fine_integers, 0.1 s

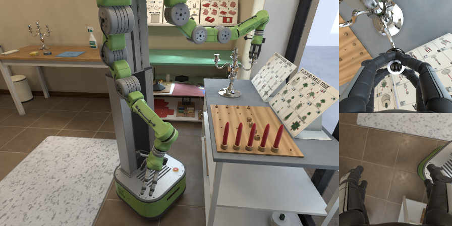R 340 -328 665, -20 -34 -92, -75 66 -8, 126, tips 18 -74 147, 18 74 147, -18 74 147, -18 -74 147. L 357 722 1012, -2 0 -100, -9 100 0, 0, tips 19 5 145, 18 -5 146, -18 -12 145, -18 15 146. Base. Camera 850 -750 1379, -57 66 -49, 76 65 -1
34009,-32801,66477,11334,-25475,3353,12610,1842,-7389,14665,1842,7376,14669,-1842,7375,14669,-1842,-7373,14670,35703,72193,101154,1455,-31194,14,0,1907,492,14492,1842,-519,14643,-1842,-1225,14512,-1842,1474,14628,0,0,0

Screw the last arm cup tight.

34015,-32813,66467,11337,-25477,3338,12610,1843,-7381,14668,1842,7362,14675,-1842,7362,14674,-1842,-7362,14674,35744,72248,101227,-179,-31217,14,0,1806,-453,14016,1842,1381,13543,-1842,315,13834,-1842,-458,13817,-7,7,2
